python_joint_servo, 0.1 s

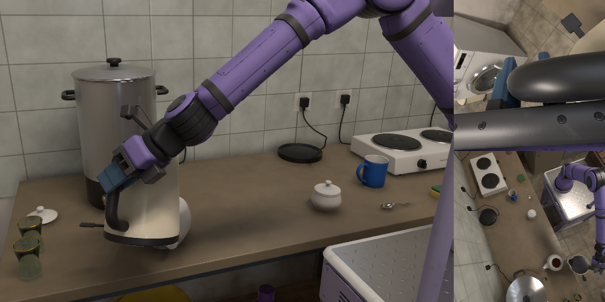R joints -68 38 14 93 -98 10 129, 406 717 283, 21 75 -63, 71 -56 -43, 23. Camera -310 763 611, 87 -33 -36, -35 -94 2
arm.servo_j([-1.192, 0.661, 0.250, 1.620, -1.715, 0.173, 2.244])
arm.gripper.move(0.023)

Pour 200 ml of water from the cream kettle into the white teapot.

arm.servo_j([-0.986, 0.735, 0.515, 1.612, -1.962, 0.210, 2.386])
arm.gripper.move(0.000)
